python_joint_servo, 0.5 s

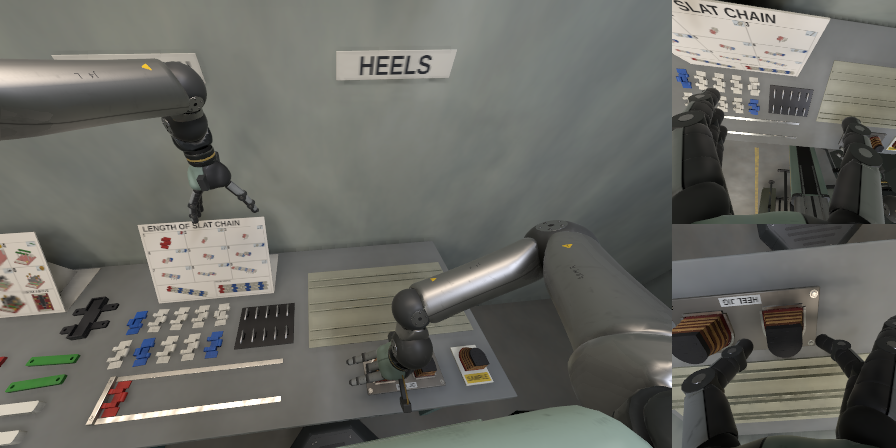R joints 73 41 -118 133 -67 -40 90, 283 -176 884, 8 1 -100, 4 100 2, 69, tips 0 -44 145, 23 101 131, 0 43 146, -23 103 129. L joints 122 21 -128 72 -75 36 -134, 640 221 1197, 0 0 -100, 0 -100 0, 126, tips 0 76 145, 23 -74 147, 0 -74 147, -23 -74 147. Torso joints 863. Base. Camera 137 -12 1594, 71 -10 -69, -14 -99 0
right.servo_j([1.282, 0.717, -2.065, 2.326, -1.167, -0.699, 1.571])
right.gripper.move(0.069)
right.move_thumb(0.000, -0.044, 0.145)
right.move_index(0.023, 0.101, 0.131)
right.move_middle(0.000, 0.043, 0.146)
right.move_ring(-0.023, 0.103, 0.129)
left.servo_j([2.122, 0.362, -2.238, 1.251, -1.310, 0.623, -2.344])
left.gripper.move(0.126)
left.move_thumb(0.000, 0.076, 0.145)
left.move_index(0.023, -0.074, 0.147)
left.move_middle(0.000, -0.074, 0.147)
left.move_ring(-0.023, -0.074, 0.147)
torso.move(0.863)
base.move(0.000, 0.000, 0.000)

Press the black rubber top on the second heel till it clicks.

right.servo_j([1.450, 0.742, -1.972, 2.257, -1.218, -0.448, 1.505])
right.gripper.move(0.070)
right.move_index(0.023, 0.103, 0.129)
right.move_ring(-0.023, 0.102, 0.129)
